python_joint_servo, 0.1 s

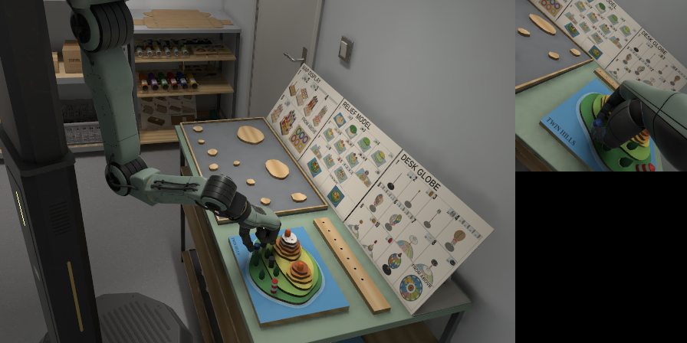R joints 73 1 112 35 -91 -55, 322 -365 62, 5 -1 -100, 98 -19 5, 9, tips 20 36 148, 21 74 150, 9 54 76, -14 52 67. Torso joints 680. Base. Camera -315 -1066 904, 55 64 -54, 79 -61 8
arm.servo_j([1.282, 0.016, 1.951, 0.605, -1.592, -0.961])
arm.gripper.move(0.009)
arm.move_thumb(0.020, 0.036, 0.148)
arm.move_index(0.021, 0.074, 0.150)
arm.move_middle(0.009, 0.054, 0.076)
arm.move_ring(-0.014, 0.052, 0.067)
torso.move(0.680)
base.move(0.000, 0.000, 0.000)

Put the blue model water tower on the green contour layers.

arm.servo_j([1.284, 0.021, 1.973, 0.606, -1.615, -0.948])
arm.gripper.move(0.013)
arm.move_thumb(0.020, 0.033, 0.148)
arm.move_index(0.020, 0.079, 0.150)
arm.move_middle(0.009, 0.052, 0.079)
arm.move_ring(-0.014, 0.050, 0.070)
